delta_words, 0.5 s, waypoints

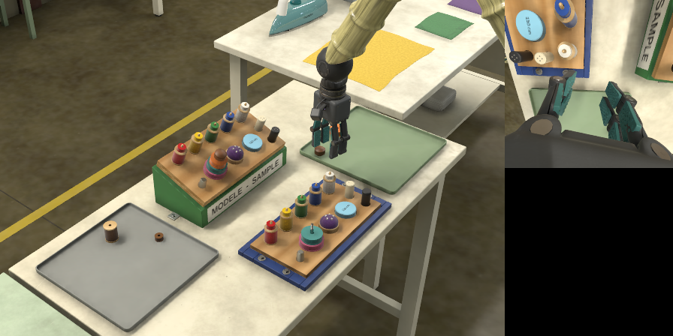R 193 1089 1562, 0 100 -1, -60 1 80, 53. Base. Camera 1204, 0 60 80, 100 0 0

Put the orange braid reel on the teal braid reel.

R right 39 down 28 away 183 cw 5 B500500500
